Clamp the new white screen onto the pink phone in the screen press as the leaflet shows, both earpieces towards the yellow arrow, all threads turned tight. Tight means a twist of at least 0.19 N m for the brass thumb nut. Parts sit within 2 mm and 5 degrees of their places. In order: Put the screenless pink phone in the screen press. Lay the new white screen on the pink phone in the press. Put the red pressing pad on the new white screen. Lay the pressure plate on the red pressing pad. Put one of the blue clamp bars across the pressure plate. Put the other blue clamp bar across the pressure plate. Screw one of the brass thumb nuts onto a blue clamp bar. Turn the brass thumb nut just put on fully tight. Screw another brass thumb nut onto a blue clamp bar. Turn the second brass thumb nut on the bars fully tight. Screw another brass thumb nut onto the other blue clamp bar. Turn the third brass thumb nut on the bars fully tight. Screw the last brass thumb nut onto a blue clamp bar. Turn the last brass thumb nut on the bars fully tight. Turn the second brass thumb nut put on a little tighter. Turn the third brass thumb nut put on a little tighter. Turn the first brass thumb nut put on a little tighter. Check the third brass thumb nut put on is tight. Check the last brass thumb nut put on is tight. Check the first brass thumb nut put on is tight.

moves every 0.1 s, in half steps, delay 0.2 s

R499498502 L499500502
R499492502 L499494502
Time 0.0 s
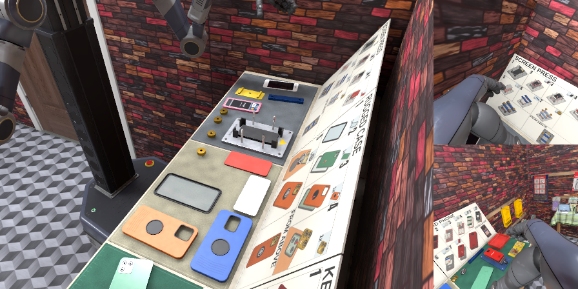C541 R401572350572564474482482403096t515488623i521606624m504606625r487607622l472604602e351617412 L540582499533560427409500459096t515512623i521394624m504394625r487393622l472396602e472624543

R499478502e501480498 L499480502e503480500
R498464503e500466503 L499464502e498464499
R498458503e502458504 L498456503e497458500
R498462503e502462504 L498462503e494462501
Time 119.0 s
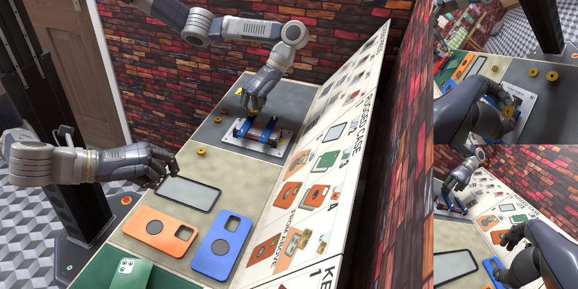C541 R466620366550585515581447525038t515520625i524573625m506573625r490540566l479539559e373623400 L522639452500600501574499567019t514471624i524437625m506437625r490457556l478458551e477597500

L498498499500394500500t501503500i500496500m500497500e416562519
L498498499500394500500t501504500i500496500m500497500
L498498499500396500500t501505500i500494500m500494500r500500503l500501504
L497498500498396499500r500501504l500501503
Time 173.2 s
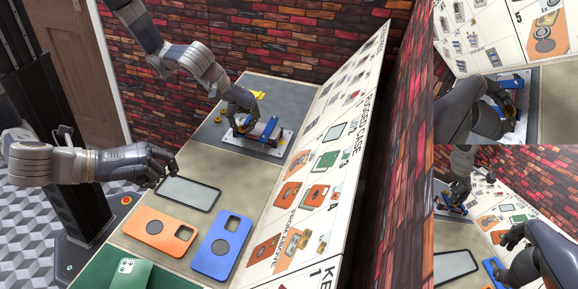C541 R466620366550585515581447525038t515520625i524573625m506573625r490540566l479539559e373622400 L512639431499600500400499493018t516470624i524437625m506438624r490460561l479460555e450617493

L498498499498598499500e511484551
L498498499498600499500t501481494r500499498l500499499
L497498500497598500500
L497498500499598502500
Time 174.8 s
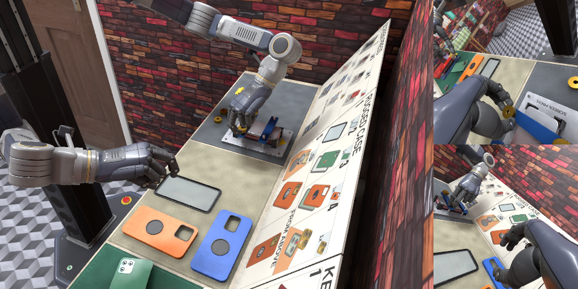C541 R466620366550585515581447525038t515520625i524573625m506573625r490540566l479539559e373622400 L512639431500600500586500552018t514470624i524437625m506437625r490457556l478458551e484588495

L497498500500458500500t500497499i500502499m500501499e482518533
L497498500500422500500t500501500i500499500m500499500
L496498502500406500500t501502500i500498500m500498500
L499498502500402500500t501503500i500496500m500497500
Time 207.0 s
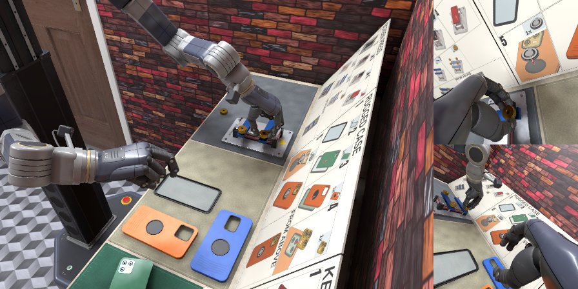C541 R466620366550585515581447525038t515520625i524573625m506573625r490540566l479539559e373622400 L526639424499600500403499523019t515471624i524437625m506438625r490457556l478458551e465608499

L497500500500600500500
L497500500499600502500
L497500500499600502500
L496500502497602500500
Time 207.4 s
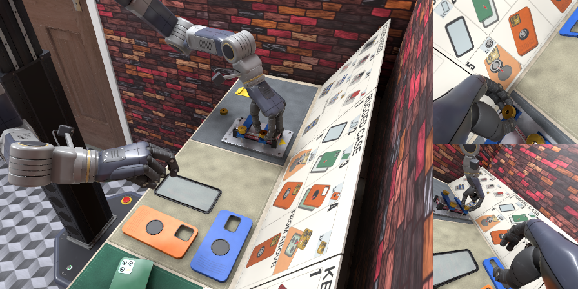C541 R466620366550585515581447525038t515520625i524573625m506573625r490540566l479539559e373622400 L526639424500600501445499584019t514471624i524437625m506437625r490457556l478458551e470600508

L496498502497602500500
L497498500500602500500
L497500500500600500500
L497498500499592502500
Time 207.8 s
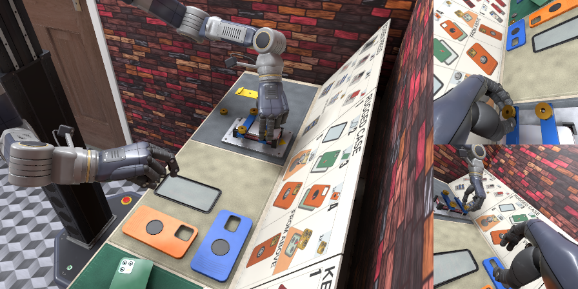C541 R466620366550585515581447525038t515520625i524573625m506573625r490540566l479539559e373622400 L526639424500600500517500598019t514471624i524437625m506437625r490457556l478458551e482590501

L497498500499558502500
L497498500500522500500
hold
hold
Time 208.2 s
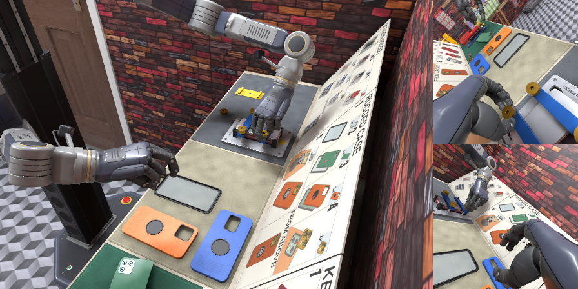C541 R466620366550585515581447525038t515520625i524573625m506573625r490540566l479539559e373622400 L526639424499600500565500576019t514471624i524437625m506437625r490457556l478458551e488583489

L497498500501458498500t502491498i500505499m500504499e483520545
L499498502501414498500t501497500i500502500m500502500
L498498503498400499500t500501500i500499500m500499500
L499498502498400499500t500502500i499498500m500498500e445546564
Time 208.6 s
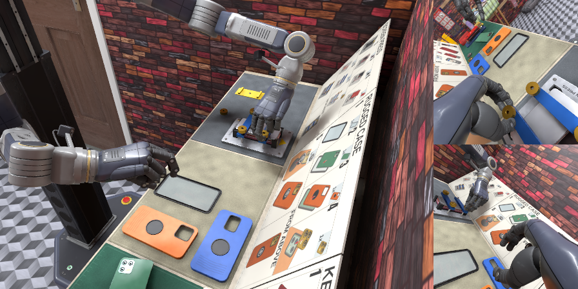C541 R466620366550585516581447525038t515520625i524573625m506573625r490540566l479539559e373623400 L526639424500600501549499587019t514471624i524437625m506437625r490457556l478458551e484588498

L500500500500400500500t501504500i499496500m500497499
L500498500500402500500t501505500i500496500m500497499
L498498499498404499500t501505500i500494500m500494500r500500503l500501502
L498498499498404499500m500495500r500501503l500502505
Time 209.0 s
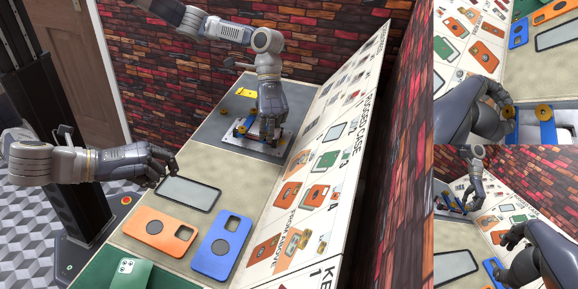C541 R466620366550585515581447525038t515520625i524573625m506573625r490540566l479539559e373622400 L526639424500600501476499597025t514474624i523434626m506434625r490457556l478458551e473597509

L498498499500402500500r500502507l500501504
L498498499500400500500r500501503
L498498499501398498500l501501503e500520441
L497500500503398500500r500500502
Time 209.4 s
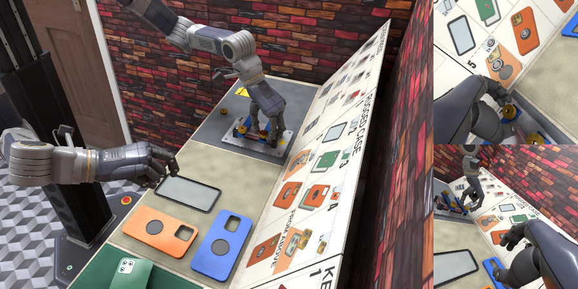C541 R466620367550585515581447525038t515520625i524573625m506573625r490540566l479539559e373622400 L527638424499600500417500556034t515477624i524429626m506428625r490459561l478460555e466606503

L499500502502398501500l501501503
L499502502502398501500e532488415
L497500500503398500500r500500502l500500502
L497498500503398500500r500500502
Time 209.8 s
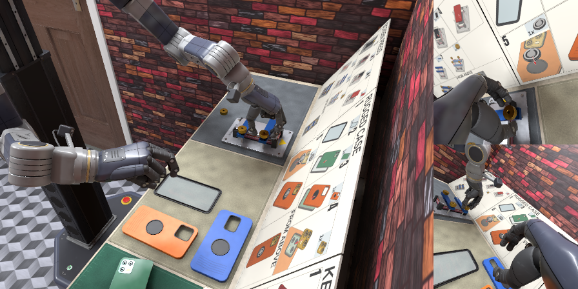C541 R466620366550585515581447525038t515520625i524573625m506573625r490540566l479539559e373623400 L527638424500600499401499483034t515478624i524428626m506428625r490459563l479461558e470606488

L496498499502398501500e525464405
L496498499502402501500r500500501
L496498499502434501500r500501501
L496500499500474503500
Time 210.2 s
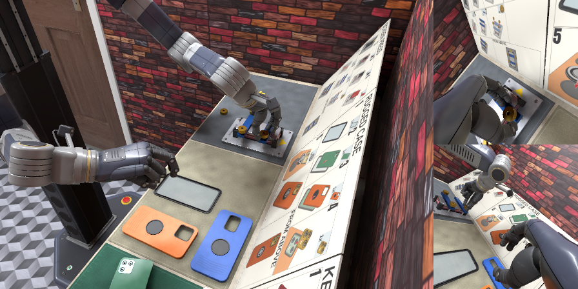C541 R466620366550585515581447525038t515520625i524573625m506573625r490540566l479539559e373622400 L527638424501600499441500419034t515478624i524428626m506428625r490459565l478461560e475600468

hold
hold
Lt500498501i500503500m500502501
L497498500t500490501i500506500m500510501
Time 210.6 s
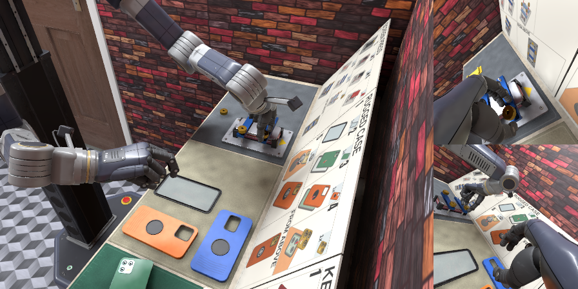C541 R466620366550585515581447525038t515520625i524573625m506573625r490540566l479539559e373622400 L526638424500600500459500409034t515478624i524428626m506428625r490460566l479461560e475598465

Lt500490500
Lt500493500i500506500m500506500
Lt501497499i500501500m500501499
Lt501491498i500503499m500503498r500500499l500500499
